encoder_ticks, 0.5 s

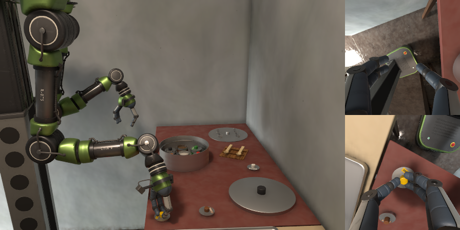R joints 14 -17 111 -35 -73 -118, 363 -353 824, 0 0 -100, -31 95 0, 6, tips 0 -12 144, 12 11 146, -12 11 146. L joints 12 -23 140 21 -95 139, 313 249 964, -14 11 -98, 81 -56 -18, 58, tips 0 38 145, 12 -37 147, -12 -37 147. Torso joints 691. Base. Camera 196 -1204 1448, 23 92 -30, 97 -26 -3
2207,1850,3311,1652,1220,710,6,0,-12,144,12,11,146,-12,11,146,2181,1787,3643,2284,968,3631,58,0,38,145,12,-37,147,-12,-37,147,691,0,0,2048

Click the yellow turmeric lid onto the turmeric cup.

2177,1862,3420,1659,1106,657,0,0,1,139,12,2,142,-12,2,142,2181,1787,3643,2284,968,3631,59,0,39,145,12,-37,147,-12,-37,147,691,0,0,2048
